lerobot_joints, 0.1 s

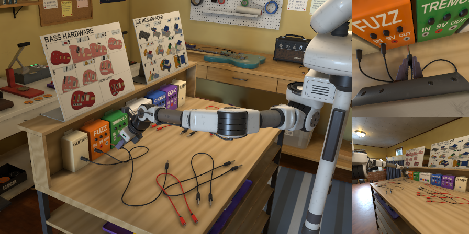R joints -69 99 103 88 94 41 -24, 884 252 906, 62 -1 -79, -1 -100 1, 12. Torso joints 621. Base. Camera 67 1304 1600, 43 -81 -39, -87 -48 3
{"j1.pos": -69.4, "j2.pos": 99.5, "j3.pos": 102.9, "j4.pos": 88.0, "j5.pos": 93.9, "j6.pos": 41.4, "j7.pos": -23.5, "grip.pos": 11, "t1.pos": 620.9, "forward.pos": 0.0, "left.pos": 0.0, "turn_left.pos": 0.0}

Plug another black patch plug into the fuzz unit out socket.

{"j1.pos": -68.4, "j2.pos": 99.0, "j3.pos": 103.0, "j4.pos": 86.5, "j5.pos": 93.9, "j6.pos": 41.5, "j7.pos": -23.1, "grip.pos": 0, "t1.pos": 620.9, "forward.pos": -0.1, "left.pos": 0.0, "turn_left.pos": 0.0}
